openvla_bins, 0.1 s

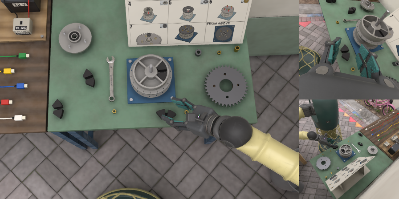R 79 41 1050, -67 -21 71, 50 -84 22, 55. Camera 1115, 0 -26 -97

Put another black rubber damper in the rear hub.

126 128 136 128 128 128 100
